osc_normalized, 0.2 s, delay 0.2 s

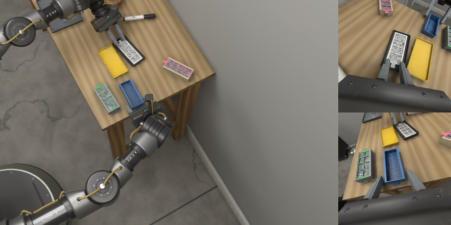R 705 -8 867, 2 78 -63, 100 -3 0, 65. L 774 269 869, 18 -67 -72, -96 -27 0, 25. Camera 427 -527 2282, 24 28 -93, 86 -50 7

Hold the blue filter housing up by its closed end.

[0.000, 0.000, 0.000, 0.000, 0.000, 0.000, 0.30, 0.000, 0.000, 0.000, 0.000, 0.000, 0.000, 0.99]
